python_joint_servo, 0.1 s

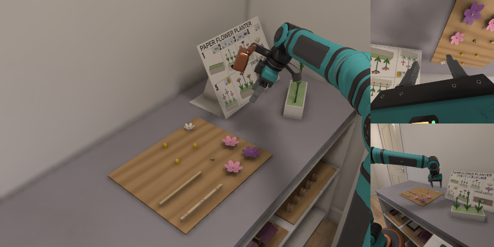R joints 20 -3 104 23 70 -75, 651 -121 171, 28 29 -91, -75 66 -2, 66. Camera -219 568 819, 73 -36 -58, -45 -89 -1
arm.servo_j([0.341, -0.060, 1.819, 0.406, 1.227, -1.304])
arm.gripper.move(0.066)

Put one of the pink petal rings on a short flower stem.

arm.servo_j([0.223, -0.137, 1.917, 0.270, 1.224, -1.159])
